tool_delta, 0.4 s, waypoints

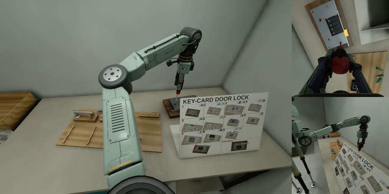R 187 373 524, 0 100 0, -16 0 -99, 30. Base. Camera 1355, 0 66 75, 100 0 0

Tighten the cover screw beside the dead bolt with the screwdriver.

R502499502500499613491 B500500500
